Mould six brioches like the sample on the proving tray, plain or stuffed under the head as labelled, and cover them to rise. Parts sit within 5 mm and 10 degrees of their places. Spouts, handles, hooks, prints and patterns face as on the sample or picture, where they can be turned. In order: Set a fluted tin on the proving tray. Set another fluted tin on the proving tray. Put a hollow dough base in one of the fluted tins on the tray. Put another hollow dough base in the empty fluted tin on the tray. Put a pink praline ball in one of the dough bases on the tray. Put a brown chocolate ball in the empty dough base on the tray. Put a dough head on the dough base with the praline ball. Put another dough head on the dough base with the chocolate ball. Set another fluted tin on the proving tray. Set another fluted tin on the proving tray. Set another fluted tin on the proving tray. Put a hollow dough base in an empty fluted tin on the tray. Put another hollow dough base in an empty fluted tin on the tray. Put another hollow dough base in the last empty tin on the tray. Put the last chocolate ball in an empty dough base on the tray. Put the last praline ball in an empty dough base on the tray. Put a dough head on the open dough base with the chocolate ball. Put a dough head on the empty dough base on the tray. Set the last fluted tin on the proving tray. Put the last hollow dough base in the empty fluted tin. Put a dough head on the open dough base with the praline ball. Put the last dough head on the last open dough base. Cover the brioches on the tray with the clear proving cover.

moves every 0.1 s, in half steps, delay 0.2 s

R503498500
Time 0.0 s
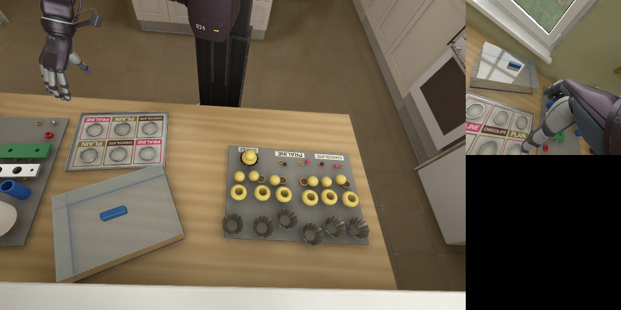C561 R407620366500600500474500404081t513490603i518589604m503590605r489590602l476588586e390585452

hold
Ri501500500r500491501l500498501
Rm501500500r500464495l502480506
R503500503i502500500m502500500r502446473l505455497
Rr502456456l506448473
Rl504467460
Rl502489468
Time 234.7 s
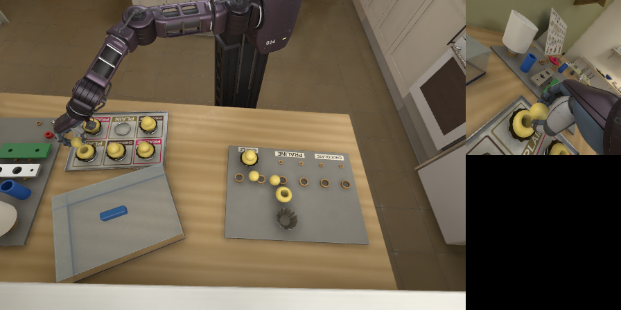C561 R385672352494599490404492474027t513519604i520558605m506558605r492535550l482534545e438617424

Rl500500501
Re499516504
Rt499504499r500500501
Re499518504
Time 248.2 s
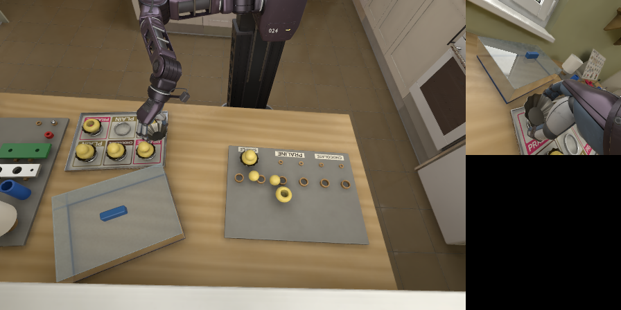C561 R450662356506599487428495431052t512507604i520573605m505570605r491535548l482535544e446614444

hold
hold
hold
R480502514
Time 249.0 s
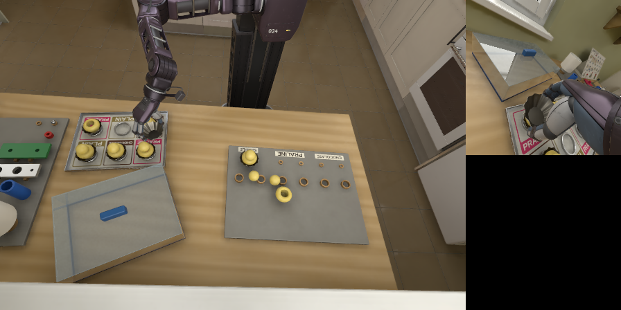C561 R443663361506599487428495430052t512507604i520573605m505570605r491535548l482535544e443616450

R410510557
R412510555
R413514554
R414524553
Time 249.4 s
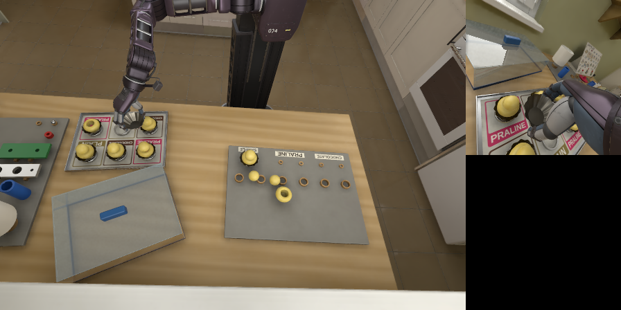C561 R425665372506599487428495430052t512507604i520573605m505570605r491535548l482535544e440620462

R422538549499498501500
R447558535e500516520
R473568518
R493562504
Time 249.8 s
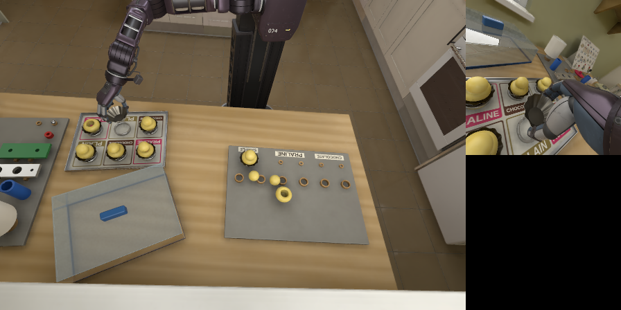C561 R410673381506599486429495430052t512507604i520573605m505570605r491535548l482535544e439623469

R501546501
R503524500
hold
R503500500
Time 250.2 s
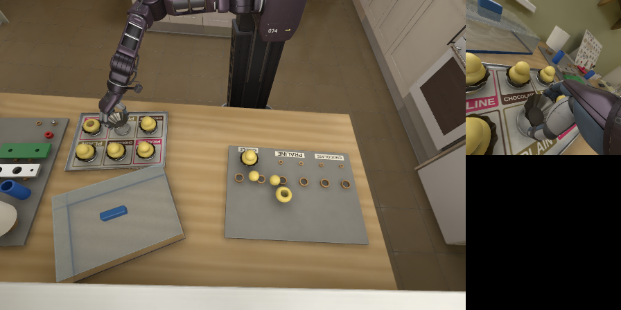C561 R408682381506599486429495430052t512507604i520573605m505570605r491535548l482535544e439623468

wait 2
R503514497
R503528497
R503532497
R501526499
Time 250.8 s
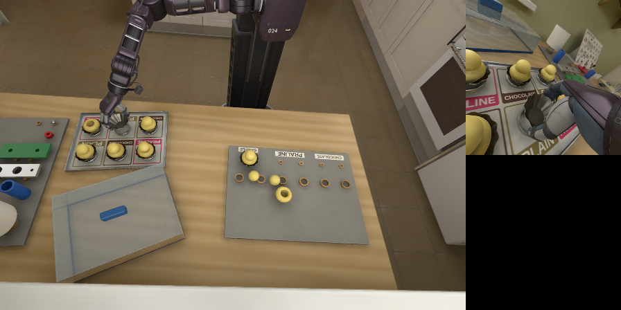C561 R408684381506599486429494430052t512507604i520573605m505570605r491535548l482535544e439623466

R503514500
hold
hold
hold
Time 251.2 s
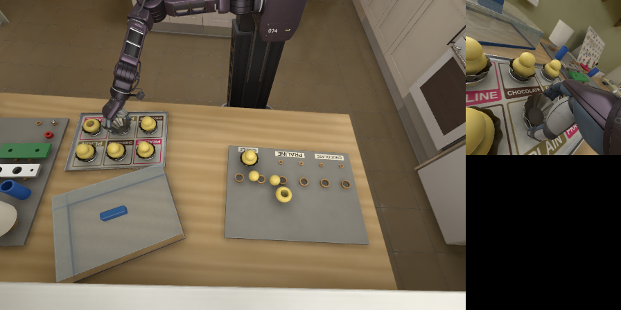C561 R408689381506599486429494430052t512507604i520573605m505570605r491535548l482535544e439622464

Rt501506500i499495500m501497500
Rt500502500i500498500m500499500
Rt500499500i500501500m500501500
Rt500497500i500504500m500503500
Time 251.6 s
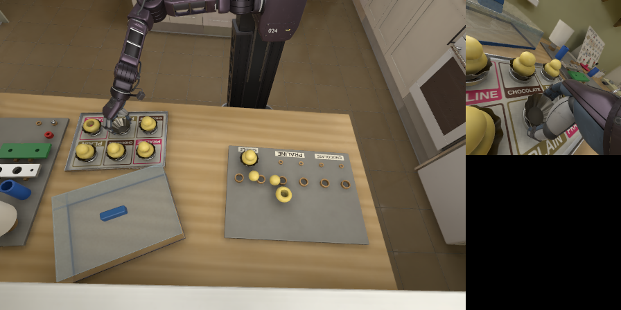C561 R408689381506599486429494430053t513507604i520573605m505570605r491535548l482535544e439622464

Rt500495500i500505500m500505500
Rt500486500i500513500m500515500r500499502l500500501
Rt500488500i500510500m500513500r501498503l501498503
Rt500493500i500505500r500499505l500499503
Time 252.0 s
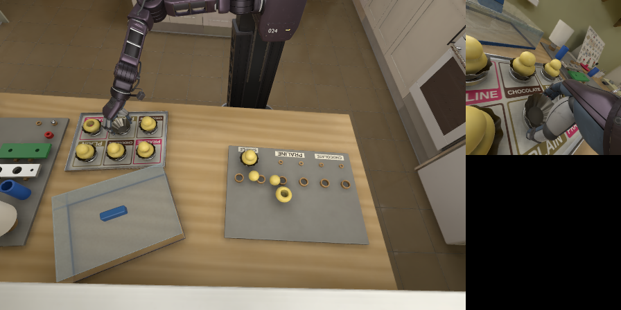C561 R408689381506599486429494430066t512500605i520581605m505577605r491535549l482535544e439622464

R503492500
R503466500r500500503l500499502
R506434500l501499503
R520410495500496500500r500500502
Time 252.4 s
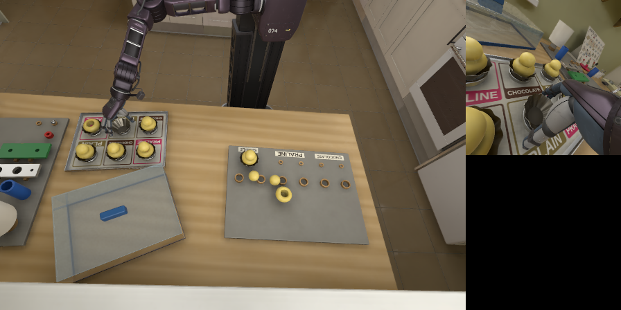C561 R408688381506599486429494430080t512493604i520586605m505586605r491534553l482534547e439622464

R538404485500492500500
R568428470500488500500l500500501
R595456457500486500500
R611482450501486499500
